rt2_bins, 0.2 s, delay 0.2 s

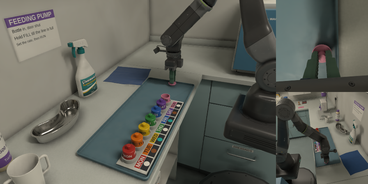R 467 -15 914, 0 0 -100, 15 -99 0, 13. Camera 72 831 1371, 51 -71 -49, -83 -56 -5

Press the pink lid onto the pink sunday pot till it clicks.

0 118 161 139 128 128 128 229
